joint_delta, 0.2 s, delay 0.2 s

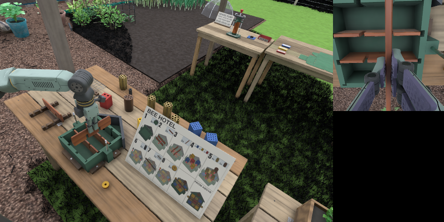R joints -11 115 73 109 61 97 -54, 498 -321 162, 1 1 -100, -76 -65 -1, 7. Torso joints 572. Base. Camera -100 -503 821, 71 -18 -68, -15 -98 10

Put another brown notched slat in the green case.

R504486524524519470470493
